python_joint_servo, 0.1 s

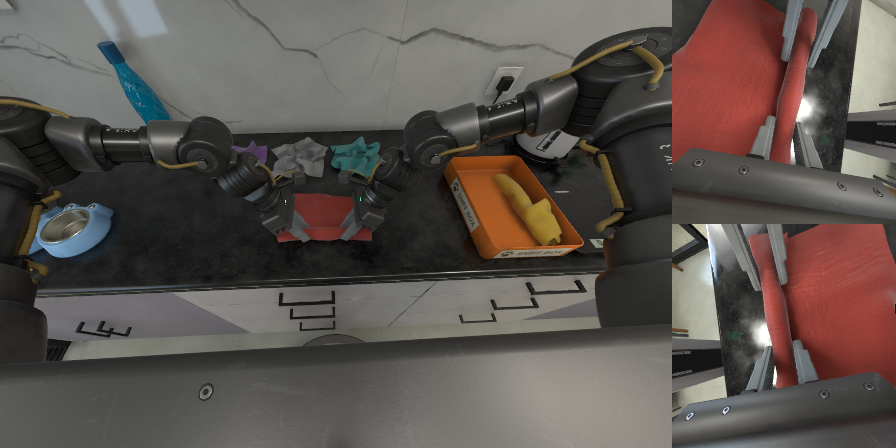R joints 101 25 -119 115 -34 8 92, 432 -46 25, -14 50 -86, 99 -1 -16, 26. L joints 91 30 -104 114 -48 8 87, 434 62 25, -15 -50 -85, -99 0 17, 26. Torso joints 688. Base. Head -3 56. Camera 121 -4 522, 56 -3 -83, -5 -100 0
right.servo_j([1.756, 0.433, -2.079, 2.005, -0.594, 0.142, 1.609])
right.gripper.move(0.026)
left.servo_j([1.592, 0.530, -1.814, 1.994, -0.846, 0.137, 1.510])
left.gripper.move(0.026)
torso.move(0.688)
base.move(0.000, 0.000, 0.000)
head.move(-0.054, 0.979)

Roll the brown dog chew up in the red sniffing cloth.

right.servo_j([1.736, 0.422, -2.069, 1.902, -0.608, 0.331, 1.619])
right.gripper.move(0.022)
left.servo_j([1.585, 0.507, -1.813, 1.890, -0.865, 0.302, 1.521])
left.gripper.move(0.023)
